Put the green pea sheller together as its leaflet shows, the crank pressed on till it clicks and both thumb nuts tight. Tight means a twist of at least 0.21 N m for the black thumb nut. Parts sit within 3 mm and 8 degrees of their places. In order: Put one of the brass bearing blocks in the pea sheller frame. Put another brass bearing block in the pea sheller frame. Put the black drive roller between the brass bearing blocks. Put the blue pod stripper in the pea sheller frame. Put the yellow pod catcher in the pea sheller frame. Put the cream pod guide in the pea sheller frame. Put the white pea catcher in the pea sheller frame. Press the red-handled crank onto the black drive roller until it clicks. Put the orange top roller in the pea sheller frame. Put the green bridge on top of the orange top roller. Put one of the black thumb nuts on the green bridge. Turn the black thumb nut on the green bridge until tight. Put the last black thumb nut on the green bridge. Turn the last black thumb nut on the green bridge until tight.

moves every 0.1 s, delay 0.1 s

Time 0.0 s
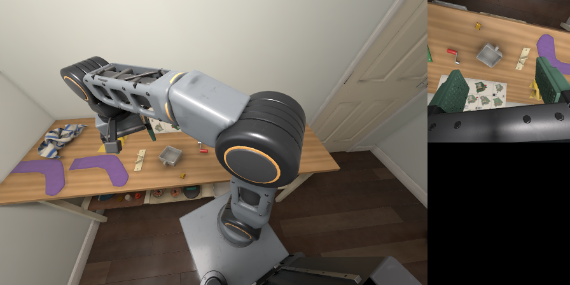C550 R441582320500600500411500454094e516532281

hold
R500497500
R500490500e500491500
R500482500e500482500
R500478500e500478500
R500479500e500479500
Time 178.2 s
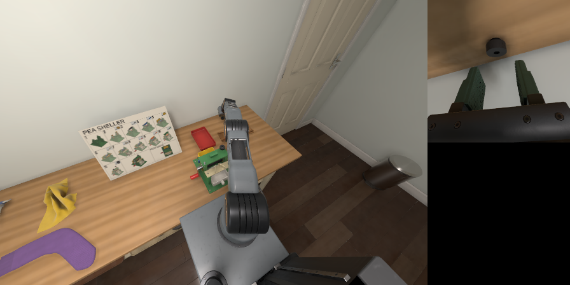C550 R519674463488583555402500479044e524606355

R500518500
R500516500
R500512500
hold
R500502500
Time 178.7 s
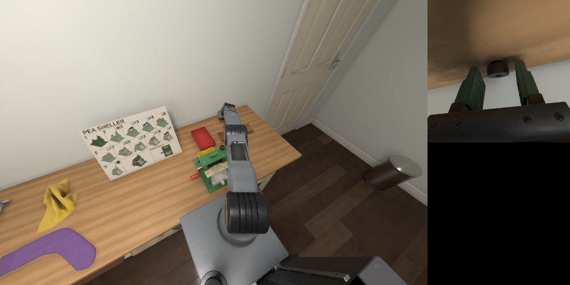C550 R519681463488583555402500479044e524613355

hold
R500500500500500500460
R500500500500500500460
R500500500500500500460
R500500500500500500460
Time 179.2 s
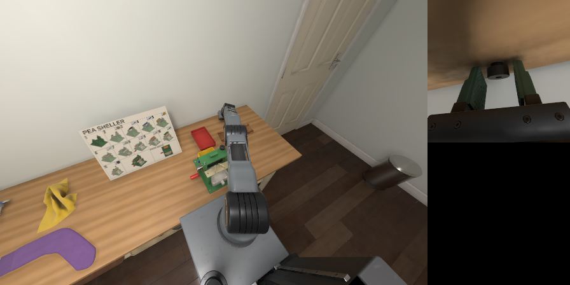C550 R519682463488583555402500479035e524614355

hold
hold
hold
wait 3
R500493500
R500486499500499499500
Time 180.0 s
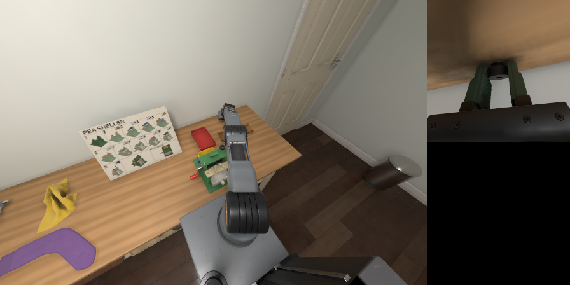C550 R519681463488583555402500479026e524614355

R498480493498496498500
R496479484497492495500
R493480471495485492500
R490482458492478489500
R488482449490473488500
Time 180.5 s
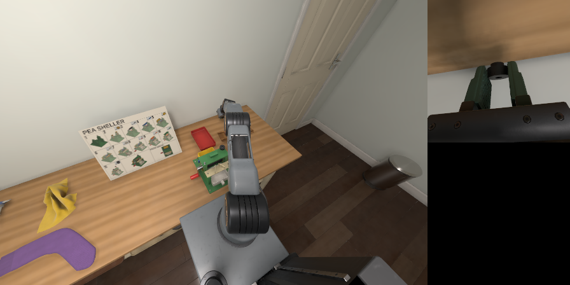C550 R517671454487586549408507462026e523595354

R487482446490470488500
R487481444490469490500
R487481444489468491500
R487480444489467492500
R487480443490466494500
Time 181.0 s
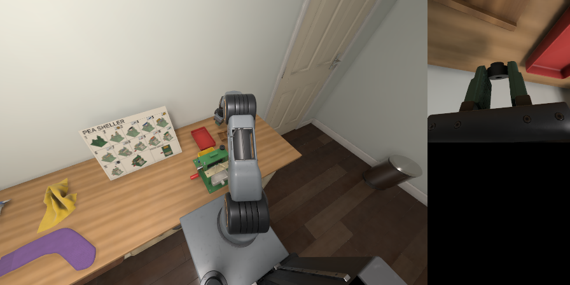C550 R510661425484596524444511418026e520569344

R487480444490467497500
R487480444490467498500
R487480445491466500500
R487480444491466502500
R487480444491467503500
